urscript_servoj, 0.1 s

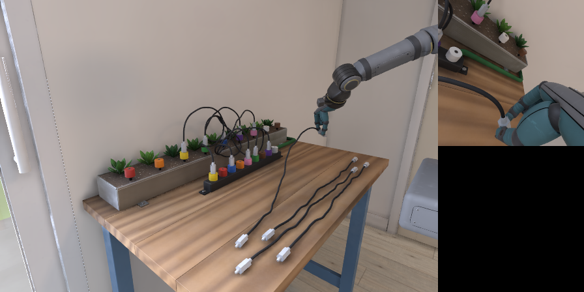R joints 79 49 81 122 -98 61 87, 471 -131 123, -6 -7 -100, 80 -60 -1, 3, tips 13 30 104, 14 52 105, 6 38 53. Torso joints 545. Base. Camera 128 773 354, 65 -70 -30, -73 -68 -1
servoj([1.3738, 0.8577, 1.4124, 2.1237, -1.7109, 1.0593, 1.5164])
rq_move(247)
set_thumb([0.013, 0.030, 0.104])
set_index([0.014, 0.052, 0.105])
set_middle([0.006, 0.038, 0.053])
set_torso([0.545])
set_base([0.000, 0.000, 0.0000])

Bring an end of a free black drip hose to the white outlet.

servoj([1.3510, 0.9046, 1.4187, 2.0933, -1.7382, 1.0562, 1.7228])
rq_move(255)
set_thumb([0.013, 0.040, 0.100])
set_index([0.015, 0.041, 0.102])
set_base([0.000, 0.000, 0.0002])
